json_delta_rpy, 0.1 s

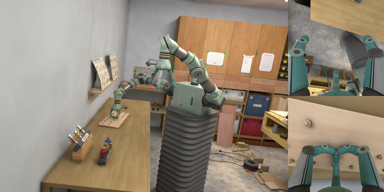R 268 -649 16, 3 -2 -100, 96 28 2, 7, tips 0 -11 132, 10 6 132, -10 6 132. L 562 113 503, 0 0 -100, 0 -100 0, 142, tips 0 82 147, 71 -41 147, -71 -41 147. Base. Camera 1539 943 711, -70 -68 -22, -71 69 10

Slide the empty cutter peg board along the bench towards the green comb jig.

{"right": {"position": {"x": -4.0, "y": -16.2, "z": -0.2}, "rotation": {"roll": -0.2, "pitch": 0.0, "yaw": 0.4}, "grip": 0.02}}
